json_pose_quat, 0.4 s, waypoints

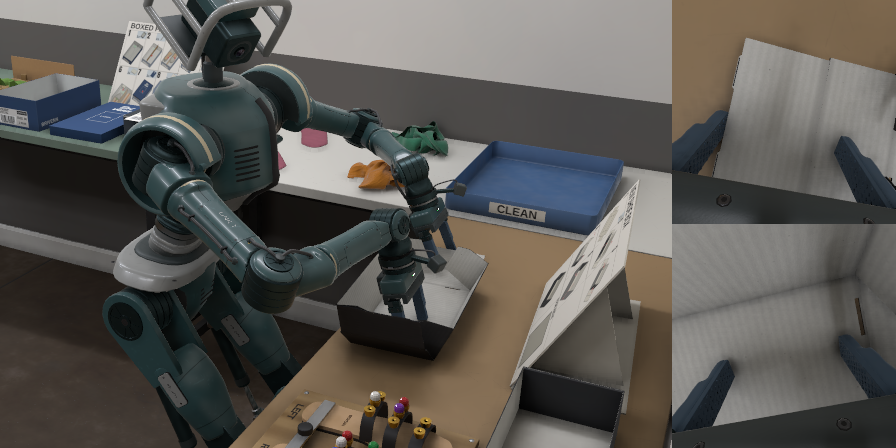R 475 -68 16, 28 0 -96, -1 -100 0, 99. L 450 258 17, 43 -3 -90, -1 -100 3, 101. Base. Camera 840 -1483 853, -32 86 -40, 93 36 2
{"right": {"position": [0.475, -0.068, 0.016], "rotation": [0.001, 0.990, -0.004, 0.141], "gripper": 0.099}, "left": {"position": [0.450, 0.258, 0.017], "rotation": [0.017, 0.975, -0.002, 0.220], "gripper": 0.101}, "base": [0.000, 0.000, 0.000]}

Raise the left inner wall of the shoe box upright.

{"right": {"position": [0.474, -0.069, -0.003], "rotation": [0.004, 0.991, -0.003, 0.134], "gripper": 0.100}, "left": {"position": [0.453, 0.243, 0.044], "rotation": [0.022, 0.975, -0.003, 0.220], "gripper": 0.100}}
